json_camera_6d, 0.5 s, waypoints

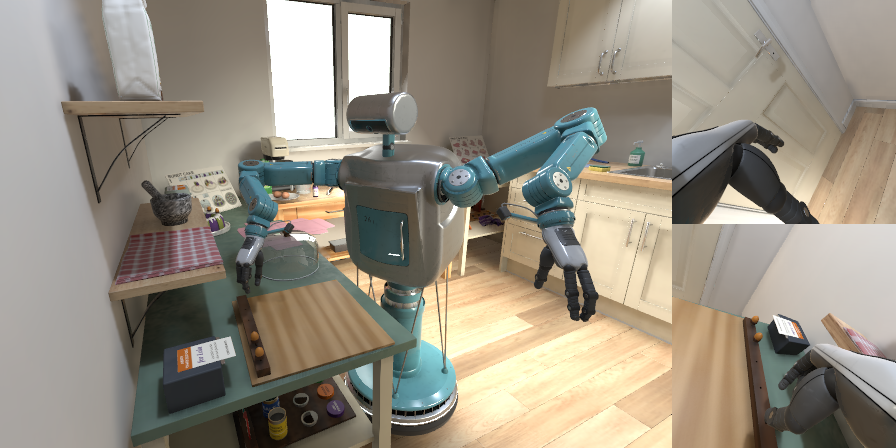R -234 172 961, 2 96 29, -38 28 -88, 18, tips 15 23 125, 15 69 126, 7 43 74. L 431 143 667, 3 95 30, -4 -30 95, 96, tips 15 12 123, 21 -106 124, 4 -106 125. Base. Camera 556, -2 -95 -30
{"right": {"position": [-0.234, 0.172, 0.961], "rotation": [0.925, 0.091, -0.369, -0.380, 0.280, -0.882], "gripper": 0.018, "thumb": [0.015, 0.023, 0.125], "index": [0.015, 0.069, 0.126], "middle": [0.007, 0.043, 0.074]}, "left": {"position": [0.431, 0.143, 0.667], "rotation": [-0.999, 0.039, -0.033, -0.044, -0.297, 0.954], "gripper": 0.096, "thumb": [0.015, 0.012, 0.123], "index": [0.021, -0.106, 0.124], "middle": [0.004, -0.106, 0.125]}, "base": [0.000, 0.000, 0.000]}

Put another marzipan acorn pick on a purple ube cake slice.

{"right": {"position": [-0.195, 0.221, 0.826], "rotation": [0.993, 0.014, -0.113, -0.112, 0.300, -0.947], "gripper": 0.018, "thumb": [0.015, 0.023, 0.125], "index": [0.015, 0.069, 0.126], "middle": [0.006, 0.043, 0.073]}, "left": {"position": [0.431, 0.143, 0.667], "rotation": [-0.999, 0.038, -0.034, -0.043, -0.297, 0.954], "gripper": 0.096, "thumb": [0.015, 0.012, 0.123], "index": [0.021, -0.106, 0.124], "middle": [0.004, -0.106, 0.125]}, "base": [0.000, 0.000, 0.000]}
